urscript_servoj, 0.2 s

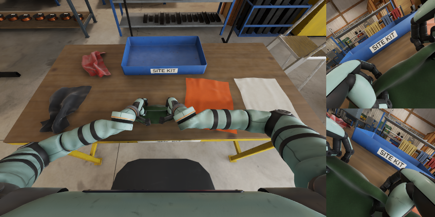R joints 48 37 -75 118 28 -89 125, 420 -19 25, 19 28 -94, 98 1 19, 1, tips 14 26 93, 17 42 90, 5 38 52. L joints 27 40 -55 123 20 -81 103, 421 87 20, 23 -26 -94, -97 -1 -23, 6, tips 14 -25 92, 19 -49 90, 5 -39 51. Torso joints 303. Base. Head 0 55. Camera 99 0 557, 52 0 -86, 0 -100 0
servoj([0.8410, 0.6417, -1.3026, 2.0607, 0.4826, -1.5464, 2.1867]) # right
rq_move(251) # right
set_thumb([0.014, 0.026, 0.093]) # right
set_index([0.017, 0.042, 0.090]) # right
set_middle([0.005, 0.038, 0.052]) # right
servoj([0.4641, 0.7024, -0.9536, 2.1417, 0.3512, -1.4114, 1.7987]) # left
rq_move(235) # left
set_thumb([0.014, -0.025, 0.092]) # left
set_index([0.019, -0.049, 0.090]) # left
set_middle([0.005, -0.039, 0.051]) # left
set_torso([0.303])
set_base([0.000, 0.000, 0.0000])
set_head([0.0000, 0.9593])

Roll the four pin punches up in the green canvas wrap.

servoj([0.8513, 0.6425, -1.2920, 2.0664, 0.5240, -1.5606, 2.1807]) # right
rq_move(255) # right
set_thumb([0.015, 0.038, 0.087]) # right
set_index([0.017, 0.036, 0.087]) # right
servoj([0.4879, 0.7112, -0.9499, 2.1546, 0.4157, -1.4467, 1.8148]) # left
rq_move(255) # left
set_thumb([0.017, -0.043, 0.082]) # left
set_index([0.017, -0.039, 0.084]) # left
set_middle([0.005, -0.037, 0.053]) # left
set_torso([0.302])
set_base([0.000, 0.000, -0.0003])
